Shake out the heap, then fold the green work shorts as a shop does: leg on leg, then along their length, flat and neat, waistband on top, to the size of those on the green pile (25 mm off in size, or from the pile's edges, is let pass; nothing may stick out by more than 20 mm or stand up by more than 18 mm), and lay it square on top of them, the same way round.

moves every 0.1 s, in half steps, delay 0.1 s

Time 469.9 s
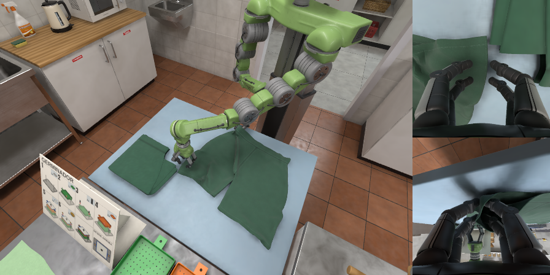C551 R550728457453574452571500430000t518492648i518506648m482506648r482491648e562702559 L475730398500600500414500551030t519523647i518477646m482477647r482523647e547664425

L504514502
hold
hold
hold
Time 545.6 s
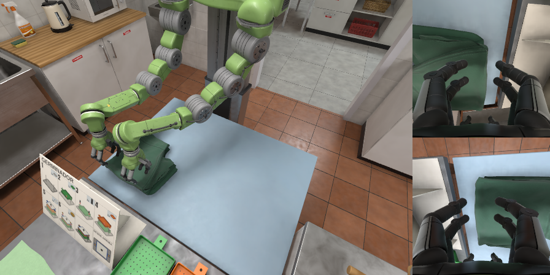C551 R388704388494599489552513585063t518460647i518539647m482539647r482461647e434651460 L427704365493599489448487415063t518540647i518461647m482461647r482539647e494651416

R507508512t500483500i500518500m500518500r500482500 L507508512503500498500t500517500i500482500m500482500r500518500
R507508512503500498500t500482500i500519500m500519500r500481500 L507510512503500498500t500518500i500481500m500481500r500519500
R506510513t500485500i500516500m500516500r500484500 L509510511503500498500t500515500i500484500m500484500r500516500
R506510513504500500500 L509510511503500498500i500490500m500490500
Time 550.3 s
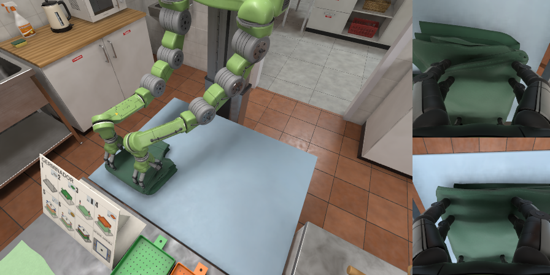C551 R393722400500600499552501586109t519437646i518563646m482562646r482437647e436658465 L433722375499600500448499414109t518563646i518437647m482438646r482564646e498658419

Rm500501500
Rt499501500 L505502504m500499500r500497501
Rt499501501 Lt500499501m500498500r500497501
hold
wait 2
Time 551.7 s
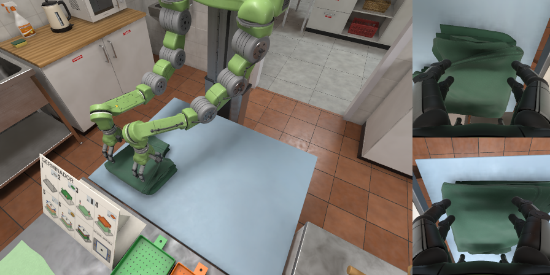C551 R395709403500600499552501586110t518437646i518563646m482563646r482437647e438656467 L435710379500600500448500414109t519563647i518437647m482437647r482562647e499657421

hold
R501500502
hold
hold
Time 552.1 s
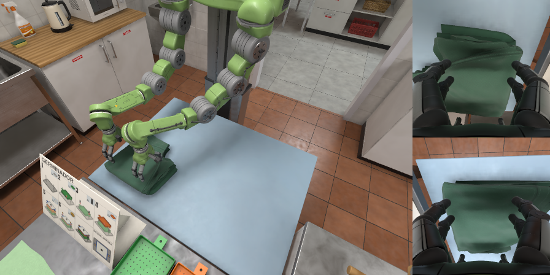C551 R395710402500600500552500586110t518437646i518563646m482563646r482437647e438656467 L435710378500600500448500414109t519563647i518437647m482437647r482562647e499657421

R512496519499516498500t500506500i500494500m500494500r500506500 L510494515t499494500i500505500m500505500r500496500
R520494537497530499500t500512500i500488500m500488500r500511500 L514494527t499489500i500510500m500511500r500491500
R526494545496536498500i500488500m500487500r500512500 L515494531t500489500i500511500m500511500r500490500
R526496545496538498500t500508500i500488500m500487500r500512500 L513492532t500492500i500511500m500511500r500490500
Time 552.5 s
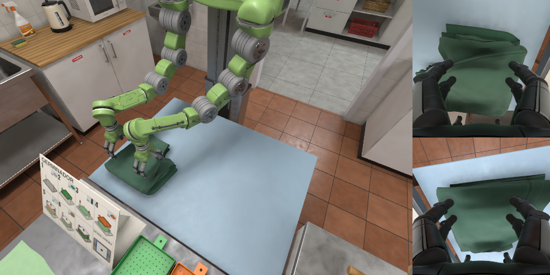C551 R399709410501600497569502573088t518448646i518552646m482552646r482447647e441660473 L437709383500600500448500414089t518553647i518447647m482447647r482554647e501659424

R524496542496538498500t500504500i500488500m500487500r500512500 L513492532t500495500i500511500m500511500r500490500
R524496542496536498500t500504500i500487500m500487500r500512500 L512494530t500496500i500511500m500512500r500490500
R524498542496536498500t500505500i500488500m500488500r500512500 L514496529t500495500i500511500m500512500r500490500
R524498542496538498500t500508500i500490500m500495500r500511500 L514494529t500493500i500512500m500512500r500489500
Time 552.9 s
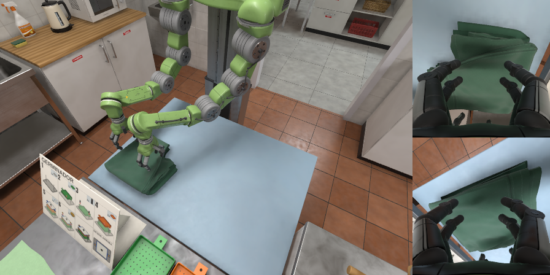C551 R403708418501600493586503551068t518454646i518538646m482537646r482461647e446665482 L439708390500600500448500414071t518547647i518460647m482460647r482542647e504662428

R524496542498538497500t500509500i500495500m500495500r500505500 L513494532t500492500i500512500m500512500r500489500
R525496544498536497500t500509500i500496500m500496500r500504500 L513492532t500492500i500512500m500512500r500488500
R524496542496536498500t500502500i500496500m500495500r500505500 L515494531t500490500i500512500m500512500r500488500
R525496541496536498500t500511499i500480496m500481497r500520496 L514494529t500488500i500513500m500513500r500487500
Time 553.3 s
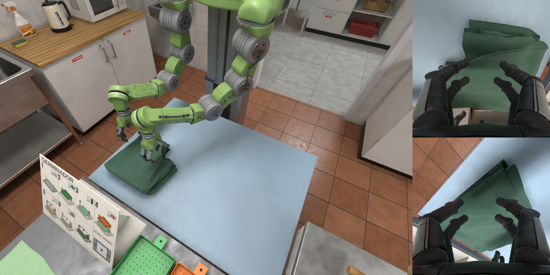C551 R408707426500600490596503528055t518462646i518534646m482534646r482466647e452669491 L441707395500600500448499414049t518538647i518472647m482472647r482530647e507663431

R525498541496536498500t500504500i500499500m500499500r500501500 L514496529t500488500i500512500m500512500r500487500
R525498544496536498500t500509499i500492498m500491498r500508498 L514494529500498500500t500487500i500506500m500506500r500493500
R525498544498536497500t500499501i500509502m500509502r500490502 L512494530t500487499i500505499m500504499r500493499
R525496541498536497500m500506501 L513492532t500495499i500508498m500508498r500492498
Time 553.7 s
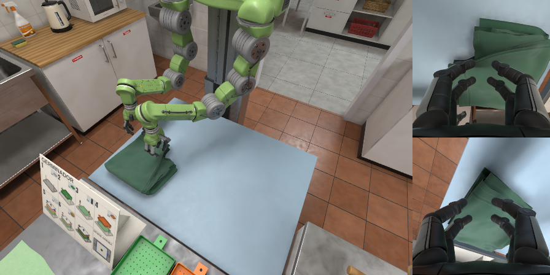C551 R413707435499599487600501501040t518470646i518526645m482526645r482474645e458672500 L444706402499600500449499414023t518521647i518482647m482482647r482519647e511665435

R525496541497536499500r500493501 L514494529t500488495i500521492m500521492r500478491
R524496542497538499500 L514494529t500499500i500501500m500501500r500499500
R524496542496538498500r500499500 L512494530t500491497i500509496m500508496r500491496
R525498541496536498500i500501500m500501500 L513494532t500502502i500489504m500490503r500509503
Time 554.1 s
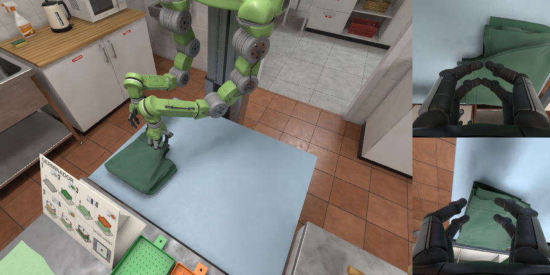C551 R417706444496599485596500473049t518467647i518532647m482532647r482467646e465674509 L446705408500600500449499414006t518515645i518492644m482491644r482509644e514666438

R525498541496536498500e517506520 L512494530e516490514
R523498540496534498500e531502535 L512494528r500508503e515488512
R516498525497520499500 L509496518e509492506
R508498509
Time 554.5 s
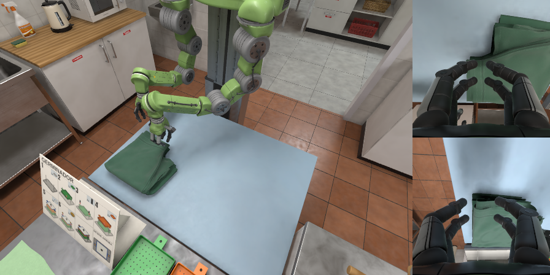C551 R421706452494598483588498452050t518467647i518533647m482533647r482467647e471674516 L448703414500600500449499414015t518516646i518485647m482484646r482515646e517664441

R503500501502500499500
hold
hold
hold
